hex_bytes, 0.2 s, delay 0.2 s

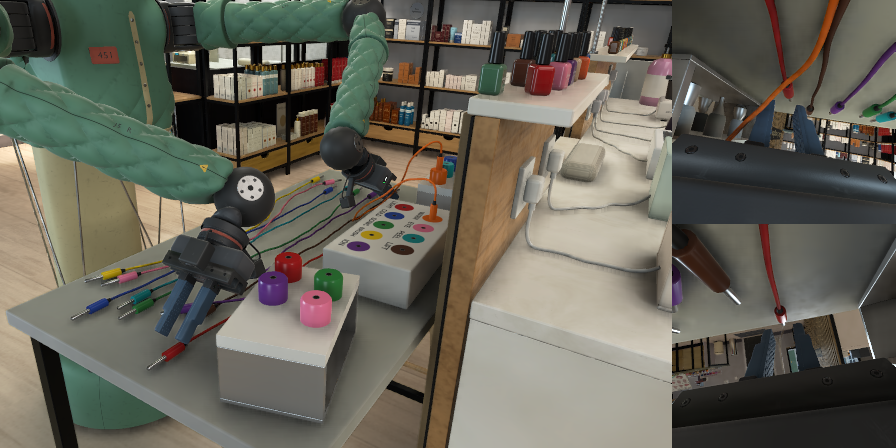R -193 388 548, -34 64 -69, 90 0 -44, 24. L 138 387 1105, 56 64 52, -68 0 73, 24. Camera 425, 2 39 92, 100 -4 0

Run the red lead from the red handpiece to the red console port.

843806841800800800C8A84080183C800800800C8B
